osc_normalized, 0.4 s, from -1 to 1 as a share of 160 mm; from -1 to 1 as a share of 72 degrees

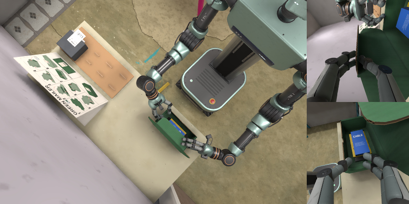R 551 -55 942, 9 71 -70, 99 -16 -4, 25, tips 0 -22 145, 12 21 146, -12 19 146. L 591 110 1027, 45 -88 13, 28 0 -96, 2, tips 0 10 145, 12 -10 148, -12 -8 146. Base. Camera 677 -25 2337, -9 -9 -99, -72 70 0

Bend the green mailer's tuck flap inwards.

[-0.002, 0.001, 0.001, 0.000, 0.000, 0.000, 0.47, 0.000, 0.000, 0.000, 0.000, 0.000, 0.000, 0.000, 0.012, 0.001, 0.041, 0.020, 0.099, 0.002, 0.413, 0.004, 0.57, 0.000, 0.066, 0.001, 0.000, -0.098, -0.011, 0.000, -0.077, 0.002, 0.000, 0.000, 0.000]
